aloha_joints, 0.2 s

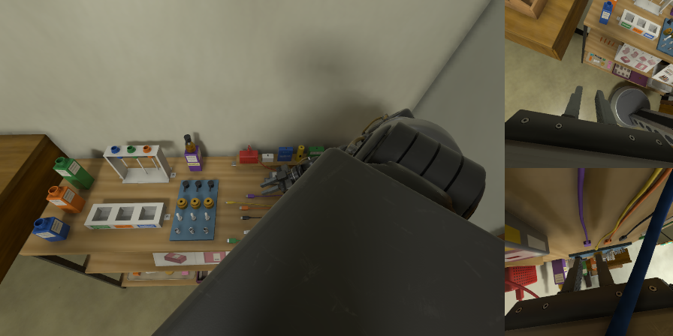R joints 5 64 -65 75 9 35 -136, 378 -434 52, 56 66 -50, -76 65 1, 25. L joints 76 89 -77 105 -61 11 71, 454 534 357, 40 -30 -87, -60 -80 0, 25. Torso joints 906. Base. Head -48 53. Camera 100 -55 814, 40 -45 -80, -74 -67 0
[1.328, 1.560, -1.343, 1.828, -1.069, 0.183, 1.234, 0.22, 0.093, 1.116, -1.132, 1.317, 0.161, 0.607, -2.376, 0.23, 0.906, 0.000, 0.000, 0.000, -0.837, 0.927]

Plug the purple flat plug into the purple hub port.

[1.328, 1.561, -1.343, 1.828, -1.069, 0.184, 1.234, 0.22, 0.076, 1.104, -1.119, 1.331, 0.182, 0.567, -2.361, 0.25, 0.906, 0.000, 0.000, 0.000, -0.836, 0.927]
